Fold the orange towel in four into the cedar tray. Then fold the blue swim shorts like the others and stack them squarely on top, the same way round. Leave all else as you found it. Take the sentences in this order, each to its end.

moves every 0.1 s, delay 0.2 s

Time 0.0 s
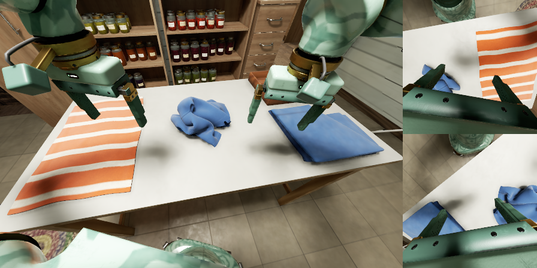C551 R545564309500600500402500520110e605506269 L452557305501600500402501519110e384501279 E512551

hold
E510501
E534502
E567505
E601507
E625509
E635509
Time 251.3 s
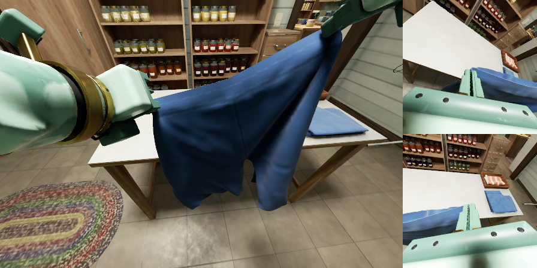C543 R549507318512553584592463510003e613495268 L473538309512553584592463511003e397518280 E494543

hold
hold
hold
hold
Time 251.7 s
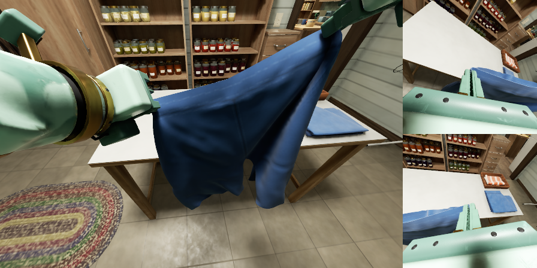C543 R549507318512553584592463510003e613495268 L473538309512553584592463511003e397518280 E494543

hold
hold
hold
hold
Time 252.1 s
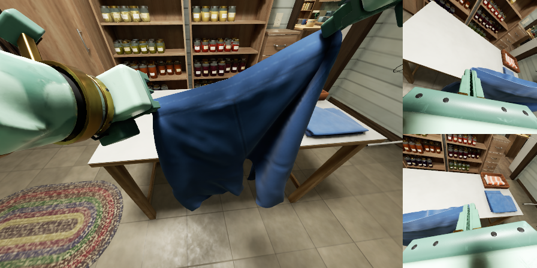C543 R549507318512553584592463510003e613495268 L473538309512553584592463511003e397518280 E494543

hold
hold
hold
hold
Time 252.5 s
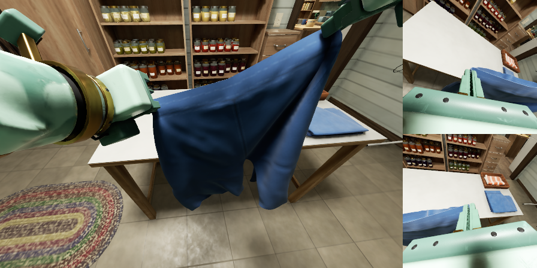C543 R549507318512553584592463510003e613495268 L473538309512553584592463511003e397518280 E494543

hold
hold
hold
hold
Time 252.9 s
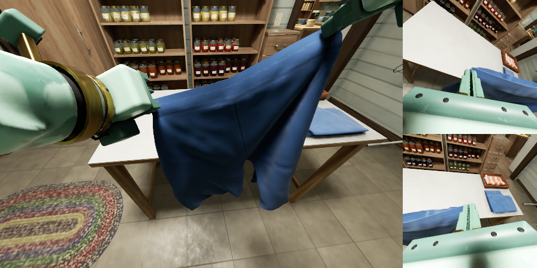C543 R549507318512553584592463510003e613495268 L473538309512553584592463511003e397518280 E494543

hold
hold
hold
hold
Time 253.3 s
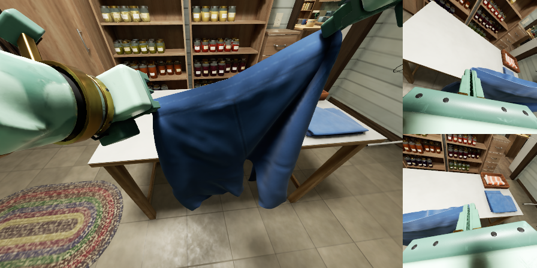C543 R549507318512553584592463510003e613495268 L473538309512553584592463511003e397518280 E494543

hold
hold
hold
hold
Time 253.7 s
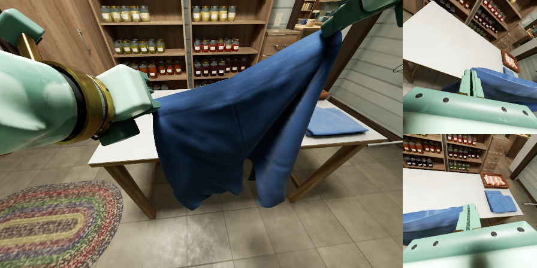C543 R549507318512553584592463510003e613495268 L473538309512553584592463511003e397518280 E494543

hold
hold
hold
hold
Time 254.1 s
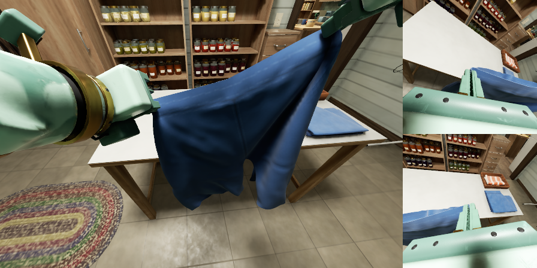C543 R549507318512553584592463510003e613495268 L473538309512553584592463511003e397518280 E494543

hold
hold
hold
hold
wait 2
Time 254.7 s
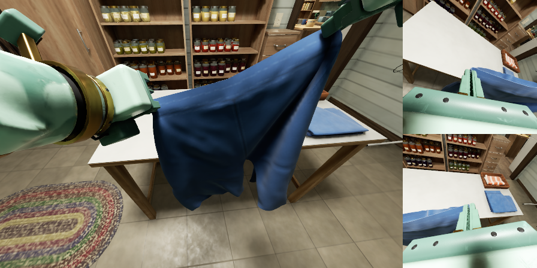C543 R549507318512553584592463510003e613495268 L473538309512553584592463511003e397518280 E494543

hold
hold
hold
hold
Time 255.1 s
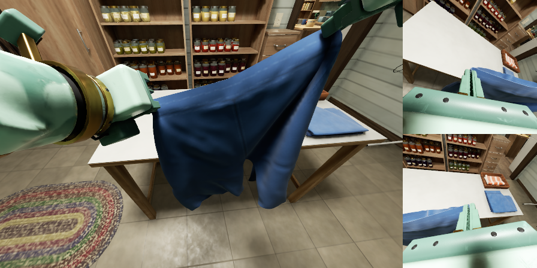C543 R549507318512553584592463510003e613495268 L473538309512553584592463511003e397518280 E494543

hold
hold
R502503500499500502500 L498496500499500503500
R504508502498500506500 L496491500498500506500
R505514504497500510500 L494485501497500510500
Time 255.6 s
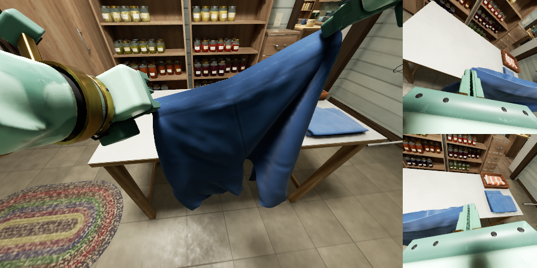C543 R549507318512553584592463511003e613495268 L473538309512554584592463511003e397518280 E494543

R505518505496501512500 L494481502496500513500
R505520505495501514500 L494479503496500514500
R504520504495501514500 L495479503496501514500
R503520503496501514500 L496479503495501515500
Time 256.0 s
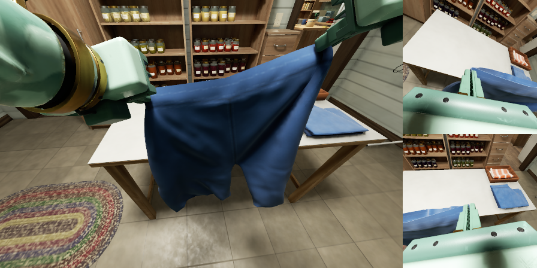C543 R551512320505558581596475511003e617502269 L471533310505558581596476512003e398511278 E494543

R501520503496501514500 L498479502495500515500
R501520502495500514500 L499479502495499514500
R500520502494499514500 L500479501495499514500
R499519501494499514500 L501479501495499514500
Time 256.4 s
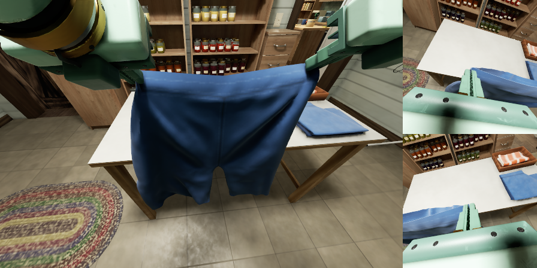C543 R552522322492564576599499511003e622512270 L469523312491565576599499512003e403502275 E494543

R497519501494499514500 L502479501495499514500e520472487
R496519500494499514500 L504479501494499514500
R496519500494499514500 L505479501495499514500
R496518500494499513500 L505482501495499513500
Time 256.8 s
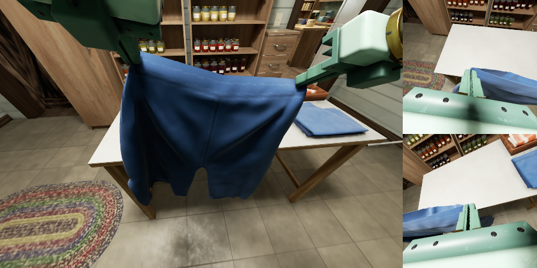C543 R551530322480567571598517512003e627521268 L469516313479568571598517512003e411491271 E494543

R495515500495499511500 L505485501496499511500e522481487
R495511499497499508500 L504488500497499508500e517484488
R496507498498499506500 L503490499498500506500
R498504499
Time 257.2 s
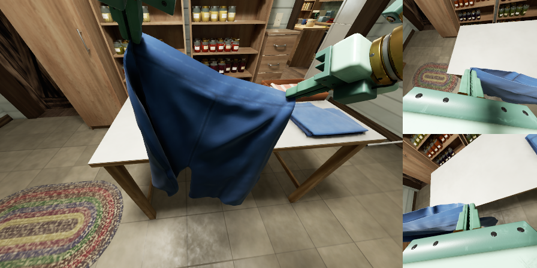C543 R549538323466568565592537511003e630528265 L472508314465568564592537511003e421482267 E494543

hold
hold
R500499499
hold
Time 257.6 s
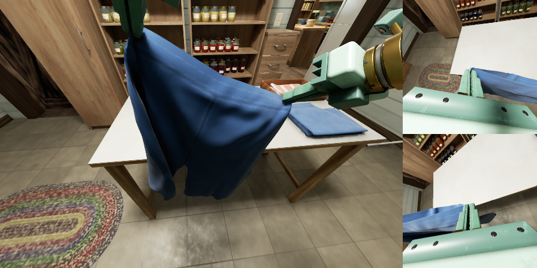C543 R548540323462568563591540511003e631530264 L472506314463568563591540510003e424480265 E494543

hold
hold
hold
hold
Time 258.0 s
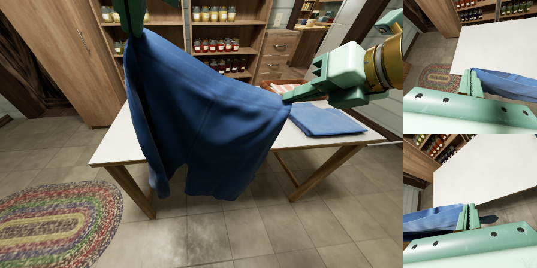C543 R548540323462568563591540511003e631530264 L472506314463568563591540510003e424480265 E494543

hold
hold
hold
hold
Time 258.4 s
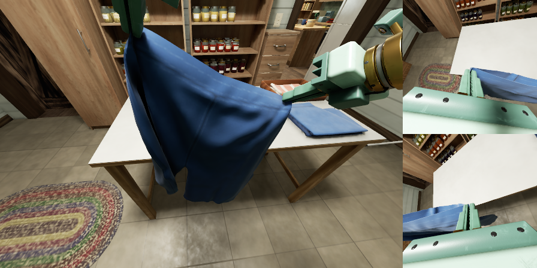C543 R548540323462568563591540511003e631530264 L472506314463568563591540510003e424480265 E494543

hold
hold
hold
hold
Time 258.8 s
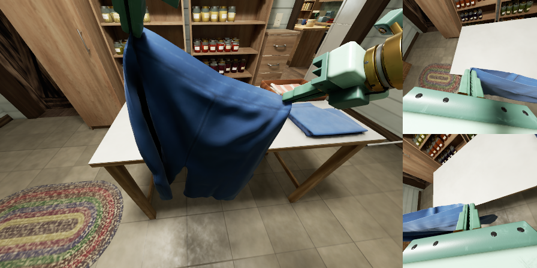C543 R548540323462568563591540511003e631530264 L472506314463568563591540510003e424480265 E494543

hold
hold
hold
hold
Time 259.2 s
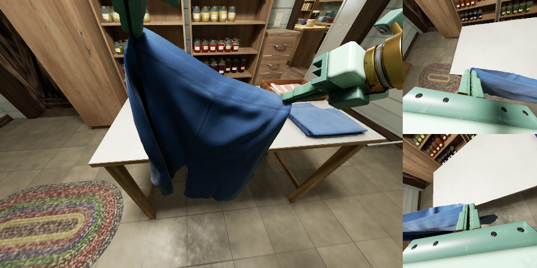C543 R548540323462568563591540511003e631530264 L472506314463568563591540510003e424480265 E494543

hold
hold
hold
hold
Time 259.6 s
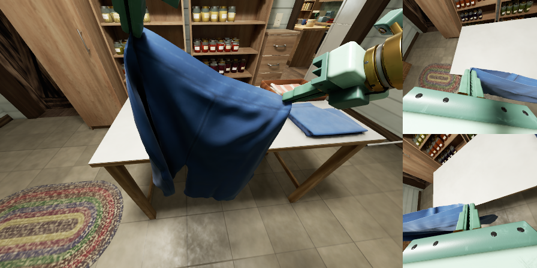C543 R548540323462568563591540511003e631530264 L472506314463568563591540510003e424480265 E494543

hold
hold
hold
hold
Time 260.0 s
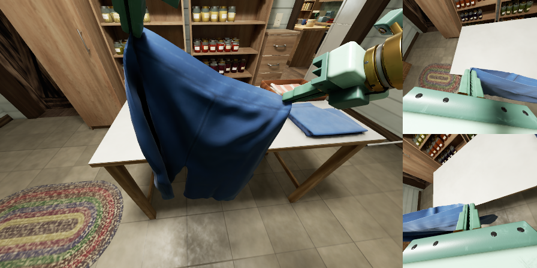C543 R548540323462568563591540511003e631530264 L472506314463568563591540510003e424480265 E494543

hold
hold
hold
hold
